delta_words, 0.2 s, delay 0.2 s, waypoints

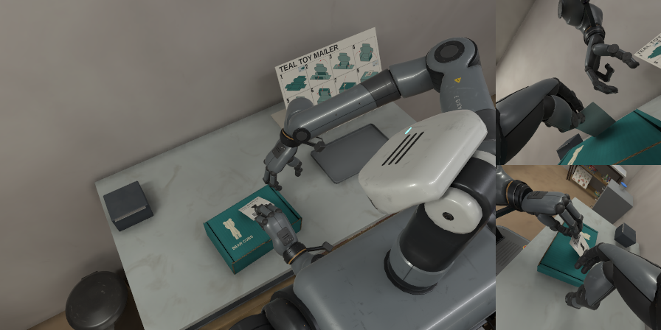R 54 907 643, 26 96 5, -88 26 -40, 52, tips 17 13 123, 27 81 124, 6 82 125, -13 40 67. L -18 925 540, -52 50 69, 30 87 -40, 0, tips 17 -42 122, 24 -55 124, 6 -54 124, -14 -43 57. Base. Camera 1074, -5 79 61, 100 7 0

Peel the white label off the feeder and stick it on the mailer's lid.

R left 59 down 29 near 29t500500500i500500500m500500499r500500500 L right 7 down 28 near 10 cw 1t501493498i499507498m500505498r500501500 B500500500
